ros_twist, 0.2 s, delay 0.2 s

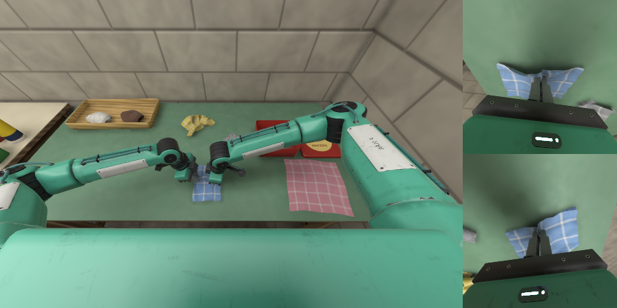R 431 73 36, 3 17 -98, -99 12 -1, 4. L 440 156 35, -2 -29 -96, 100 -7 0, 3. Base. Head 0 54. Camera 128 2 660, 58 0 -81, 0 -100 0

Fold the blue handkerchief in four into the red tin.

right_twist: {linear: {x: 0.019, y: -0.028, z: 0.094}, angular: {x: 0.00, y: 0.00, z: 0.04}}
right_gripper: {position: 0.006}
left_twist: {linear: {x: 0.018, y: -0.025, z: 0.095}, angular: {x: 0.02, y: 0.00, z: 0.02}}
left_gripper: {position: 0.000}
cmd_vel: {linear: {x: 0.000, y: 0.000}, angular: {z: 0.00}}
head: {pan: 0.00, tilt: 0.00}
